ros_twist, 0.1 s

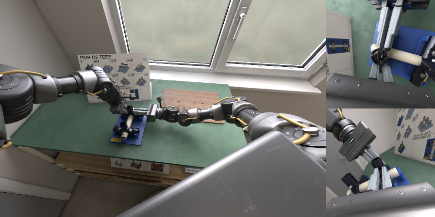R 593 -84 83, 53 85 1, 82 -51 -28, 9. L 620 -34 83, 17 -20 -96, -82 51 -26, 8. Base. Camera 120 -33 655, 57 -27 -77, -43 -90 0

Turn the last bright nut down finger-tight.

right_twist: {linear: {x: 0.006, y: -0.005, z: -0.003}, angular: {x: 0.20, y: 0.22, z: -0.01}}
right_gripper: {position: 0.006}
left_twist: {linear: {x: 0.000, y: 0.000, z: 0.000}, angular: {x: 0.00, y: 0.00, z: 0.00}}
left_gripper: {position: 0.000}
cmd_vel: {linear: {x: 0.000, y: 0.000}, angular: {z: 0.00}}
